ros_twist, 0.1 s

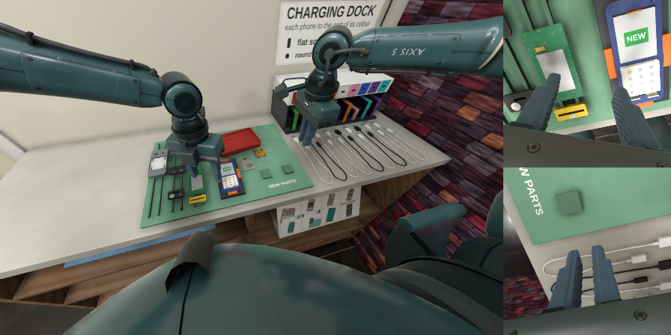R 425 -259 108, 1 0 -100, 100 1 1, 12. L 412 21 59, -1 -1 -100, -45 -89 1, 54. Base. Head -15 47. Camera 106 -21 395, 65 -18 -74, -26 -97 0

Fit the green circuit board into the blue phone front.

right_twist: {linear: {x: 0.000, y: 0.000, z: 0.000}, angular: {x: 0.00, y: 0.00, z: 0.00}}
right_gripper: {position: 0.012}
left_twist: {linear: {x: 0.042, y: 0.083, z: 0.002}, angular: {x: -0.04, y: 0.05, z: 1.22}}
left_gripper: {position: 0.054}
cmd_vel: {linear: {x: 0.000, y: 0.000}, angular: {z: 0.00}}
head: {pan: 0.00, tilt: 0.00}
